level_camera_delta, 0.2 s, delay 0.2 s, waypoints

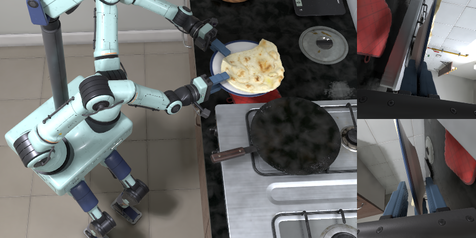R 188 1454 1062, 85 12 52, -10 99 -6, 34. L 202 1456 1183, 72 15 -68, 11 -99 -10, 8. Camera 1617, 2 85 53, 100 -2 0

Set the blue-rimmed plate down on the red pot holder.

R464496479500500499500 L500498500498500498492
